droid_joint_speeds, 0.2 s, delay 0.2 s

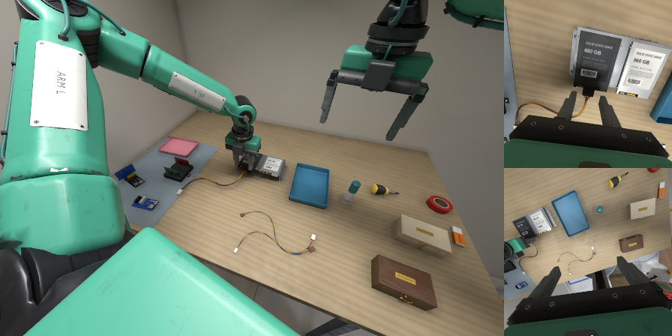R joints 122 13 -91 89 -58 97 -102, 500 38 334, 0 0 -100, 0 -100 0, 110. L joints -45 136 27 111 -67 56 -127, 538 330 61, -1 0 -100, 19 -98 0, 44. Torso joints 602. Camera 126 44 516, 62 38 -69, 52 -85 0

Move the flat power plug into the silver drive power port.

[0.00, 0.00, 0.00, 0.00, 0.00, 0.00, 0.00, 0.00, -0.05, 0.01, -0.02, 0.00, -0.04, -0.06, 0.02, 0.60, 0.000]
